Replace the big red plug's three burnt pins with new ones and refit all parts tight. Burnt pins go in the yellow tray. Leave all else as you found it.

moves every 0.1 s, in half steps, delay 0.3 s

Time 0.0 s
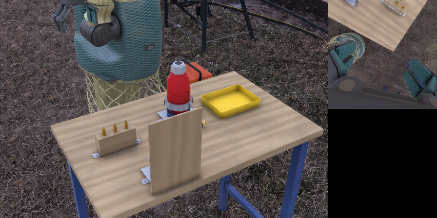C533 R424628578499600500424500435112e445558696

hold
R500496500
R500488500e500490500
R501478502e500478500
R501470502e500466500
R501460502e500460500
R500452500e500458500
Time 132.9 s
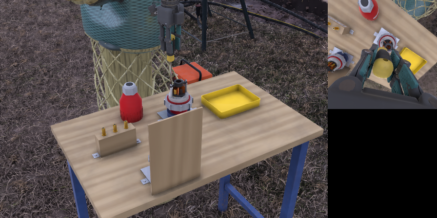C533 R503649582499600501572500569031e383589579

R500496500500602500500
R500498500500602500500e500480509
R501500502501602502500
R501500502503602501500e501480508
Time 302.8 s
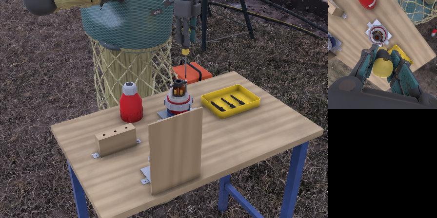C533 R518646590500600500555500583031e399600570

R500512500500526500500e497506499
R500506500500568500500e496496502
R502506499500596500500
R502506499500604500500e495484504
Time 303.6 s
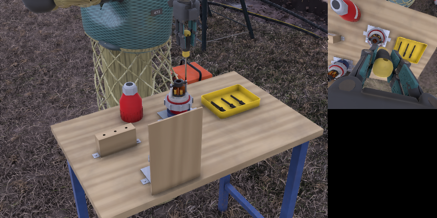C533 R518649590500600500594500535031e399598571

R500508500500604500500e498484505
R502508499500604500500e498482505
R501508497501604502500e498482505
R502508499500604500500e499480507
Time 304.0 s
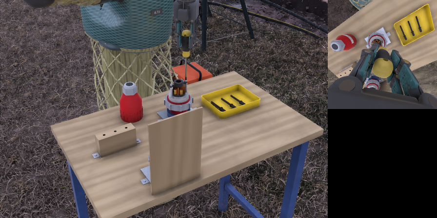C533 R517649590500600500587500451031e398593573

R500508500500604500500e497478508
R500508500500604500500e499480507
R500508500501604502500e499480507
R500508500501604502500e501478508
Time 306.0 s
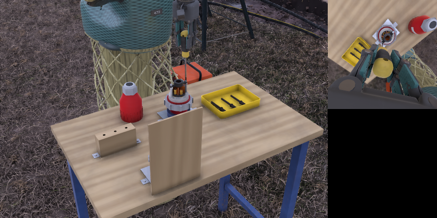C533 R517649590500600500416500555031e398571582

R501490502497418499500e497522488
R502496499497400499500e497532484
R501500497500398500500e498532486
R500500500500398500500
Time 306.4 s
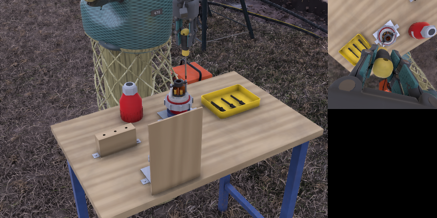C533 R517647590500600500406500535031e398571582

R501498502500398500500e499528487
R501498502500398500500
R503500501500398500500e501530487
R502500499499398498500
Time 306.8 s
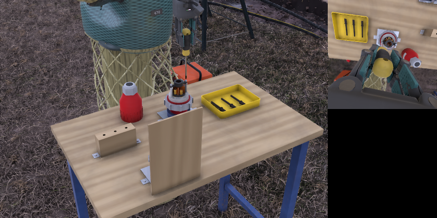C533 R517647589501600500409500459031e397577579

R502500499499398498500e498526490
R501500502498398501500e504526489
R502500504498398501500
R503500501500398500500e502524490
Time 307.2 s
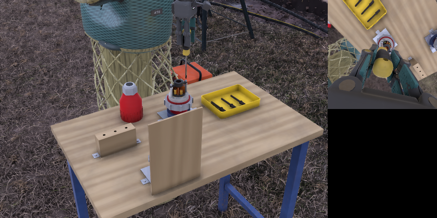C533 R517647589501600500463501407031e397583576

R503498501499396498500
R501500502499396498500e501522493
R501500502500398500500e503524492
R501500502500398500500
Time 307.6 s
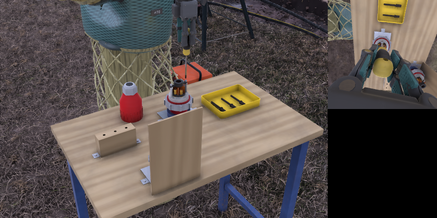C533 R518646590500600500548500412031e398590574

R501500502500398500500e503522492
R501498502499398498500
R500500500499398498500e504522494
R501500502498398501500
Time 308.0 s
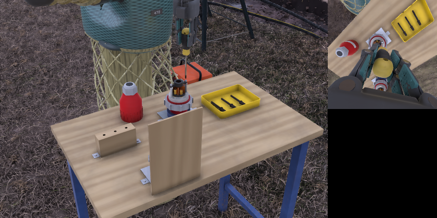C533 R518647590500600501592500462031e398593573

R501500502498396501500e506522493
R501498502500396500500
R500500500500400500500e502520495
R500498500499432498500
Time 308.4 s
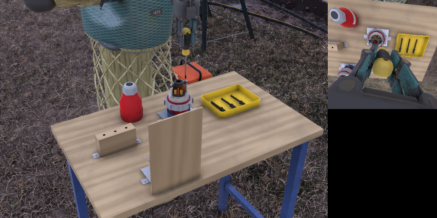C533 R518646590499600500588501547031e399599571

R501500502500474500500
hold
R501500502500500500500
hold
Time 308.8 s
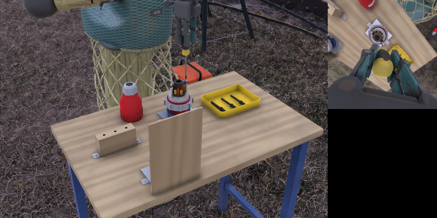C533 R517647590500600500556500583031e399602570

hold
R501502502
R502506504
R502510504
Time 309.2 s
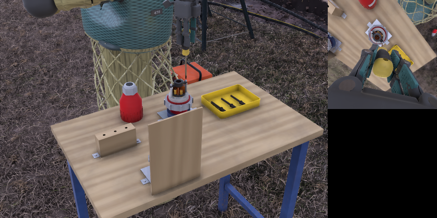C533 R518647590500600500555500583031e399602570

R501514502500502500500
R500510500500534500500e497504499
R499506498502576499500e495496502
R501506497503598501500
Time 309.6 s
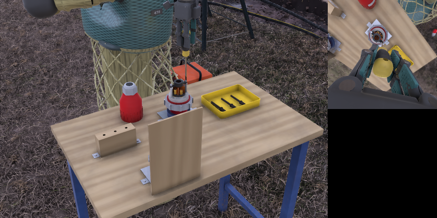C533 R518648590500600500555500583031e399602570

R502506499501604502500e500482504
R503506501501604502500
R502506499500604500500e495486504
R500506500500604500500
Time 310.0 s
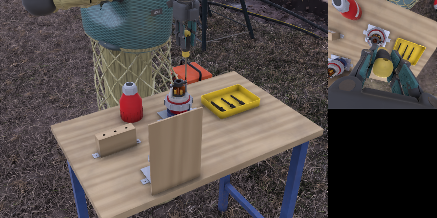C533 R517649590500600501591499541031e399600570

R500506500500604500500e495488504
R502506499500604500500
R502506499500604500500e498484505
R502506499500604500500
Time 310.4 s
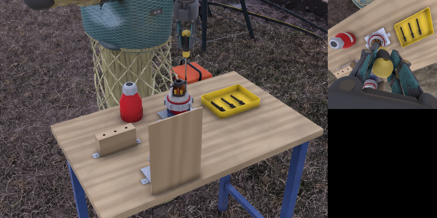C533 R517649590501600500590500456031e398595572

R500506500500604500500e499480507
R500504500500602500500
R500504500500602500500e499480507
R500504500501604502500
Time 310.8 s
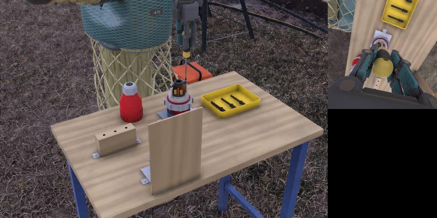C533 R518649590501600500542500409031e398592573

R500504500501604502500e501480506
R500504500501602502500
R500504500501602502500e501478508
R499504503501604502500e501478508
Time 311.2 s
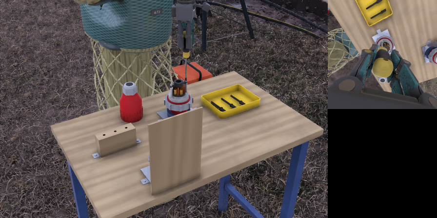C533 R517649590501600500457500410031e397586575

R499504503500604500500e502478510
R501504502501602502500
R500504500501602502500e505474511
R501504502501604502500e501478508
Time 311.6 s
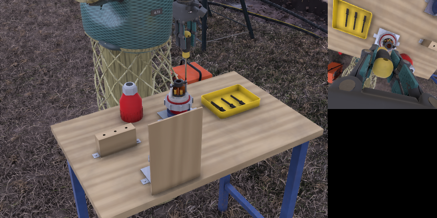C533 R517649590500600499410500457031e398582577

R501504502500602500500
R501504502500576500500e504478509
R501504502500534500500
R500504500500508500500
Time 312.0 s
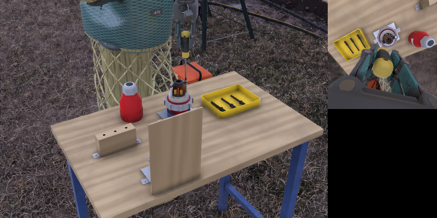C533 R517649590500600500409500541031e398574580

hold
hold
R500498500
R500488500
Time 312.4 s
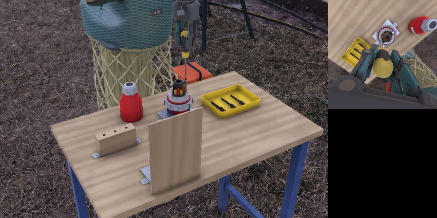C533 R517649590500600500416500555031e398573580

R502484499500472500500
R503488501498430501500e499516492
R501494502498406501500e498530486
R502498499500398500500
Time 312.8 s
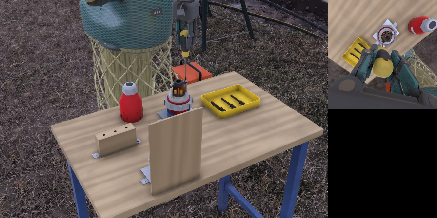C533 R517647590500600500412500548031e398573581

R502500499500396500500e497528488
R500500500500398500500
R501500502499398498500e495528489
R503498501499398498500e499530487
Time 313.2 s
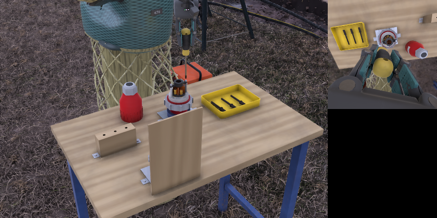C533 R517647590500600499401500485031e398577579

R502500499500398500500
R502500499500398500500e500524491
R501498502497398499500e500528491
R501500502497396499500
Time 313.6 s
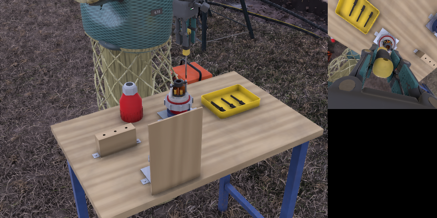C533 R517647590501600500440500420031e397584576

R501500502500396500500e503522492
R503500501500398500500
R503500501500398500500e502526490
R501498502500398500500
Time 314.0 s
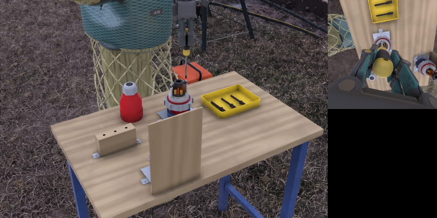C533 R517647590501600500514500401031e397588574

R501500502499398498500e504520494
R501500502499398498500e501524493
R501500502497398499500
R501500502498396501500e506520493
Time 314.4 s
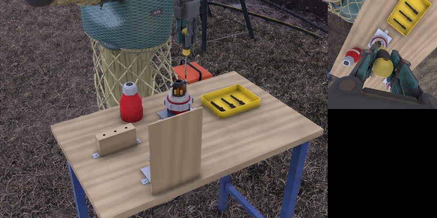C533 R518647590501600501585500447031e398595572

R501498502500396500500
R501500502500398500500e504520494
R498498501500398500500
R500500500500398500500e504520494
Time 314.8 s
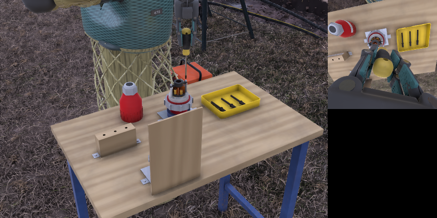C533 R518647590500600501598500522031e399599571

R501500502500416500500
R501500502500458500500
R501498502500488500500
hold
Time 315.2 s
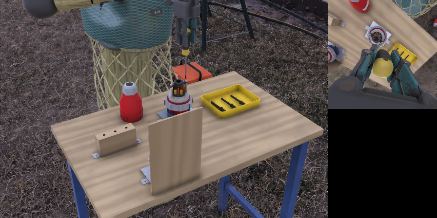C533 R517647590499600501559500581031e400603570

hold
R501506502
R501510502
R501514502
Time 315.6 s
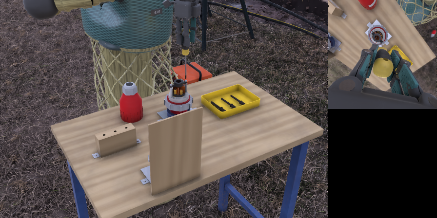C533 R517647590499600501554500584031e400603570

R501514502500508500500
R501508502500544500500e496504500
R500506500500582500500e495496502
R502506499502600499500
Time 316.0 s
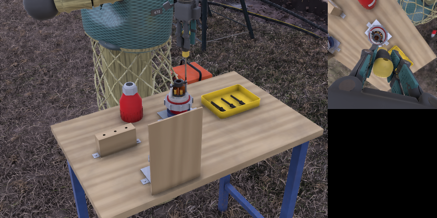C533 R518649590499600501555500583031e400603569

R502506499500604500500e495486504
R503506501500604500500
R502506499500604500500e495486504
R502506499500604500500
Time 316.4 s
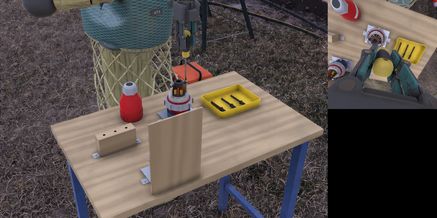C533 R517649590500600501593499538031e399601570

R502506499500604500500e497486503
R502506499500604500500
R501506497500604500500e498484505
R501506497500604500500
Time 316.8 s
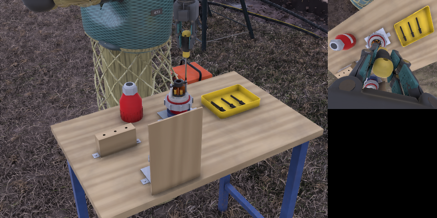C533 R518649590501600501592500462031e398597571

R500506500500604500500e496484506
R500506500500604500500
R500506500500604500500e501482506
R500506500501604502500
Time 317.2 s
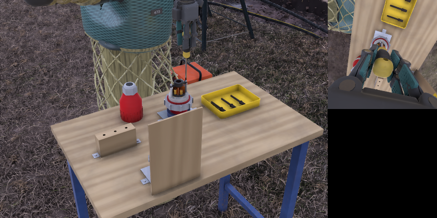C533 R518649590501600500530500405031e398592573

R500506500501604502500e503478507
R500506500501604502500e502482505
R500506500501604502500
R500506500501604502500e501476508
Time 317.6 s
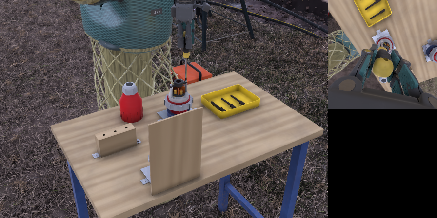C533 R517649590501600500463500407031e397589574

R499506503501604502500e501480508
R499506503501604502500e504478509
R499506503501604502500e504476509
R501506502501604502500
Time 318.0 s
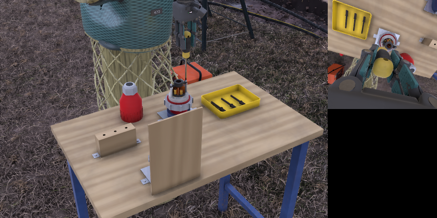C533 R517649590500600499405500469031e398582576

R501506502501602502500e504476509
R501506502501570502500
hold
hold
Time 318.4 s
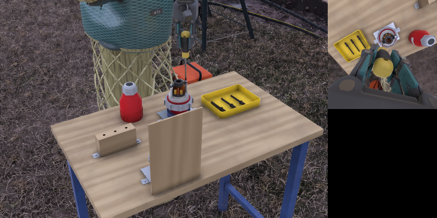C533 R517649590500600499407500535031e398578578

hold
R500496500500502500500
R500488500500494500500
R500484500500458500500e497508497
R501490502499418498500e494520492
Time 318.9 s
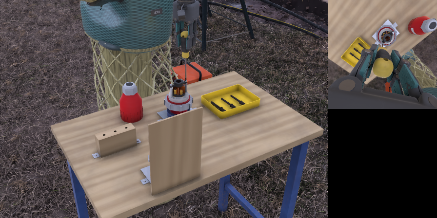C533 R517649590499600499416500554031e399576579

R503496501499400498500e497526488
R502498499500398500500
R502500499498398501500e500528489
R501500502498398501500
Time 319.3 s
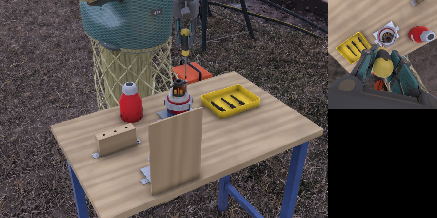C533 R517647590500600499401500516031e397579578

R501500502500398500500e500528489
R502498499500398500500
R502500499499398498500e498526490
R503500501499396498500
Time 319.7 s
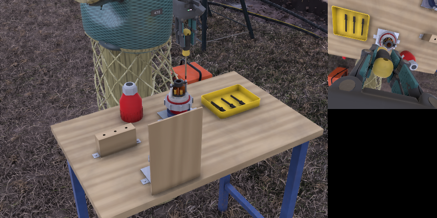C533 R517647590500600499418499442031e397584576

R501500502500396500500e500526491
R501500502500398500500
R503500501500398500500e503524492
R503498501499398498500
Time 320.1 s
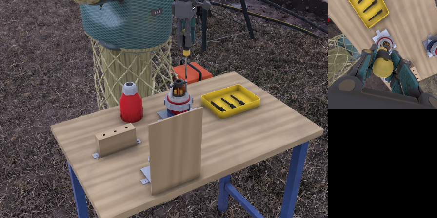C533 R517647589501600500483500401031e397590574

R501498502497398499500e503524492
R499498503497398499500
R501502502500398500500e503524492
R501500502500396500500
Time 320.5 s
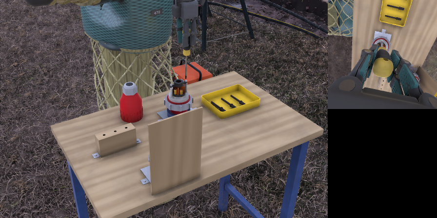C533 R518647590501600501548500412031e398593573

R501500502500396500500e504520494
R501498502500398500500
R501500502500398500500e504520494
R500498500499398498500
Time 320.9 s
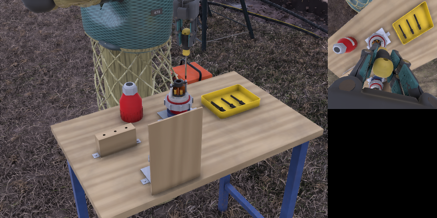C533 R518647590500600501596500472031e398598571

R500500500499398498500e505518496
R500498500497400499500e506520495
R501500502498432501500
R501500502500472500500
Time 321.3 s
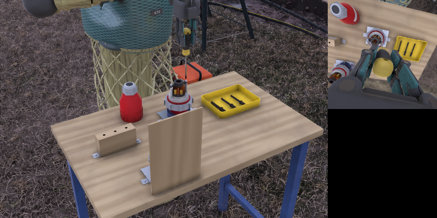C533 R518647590500600501583499555031e399603570

hold
hold
R499500503
R500502504
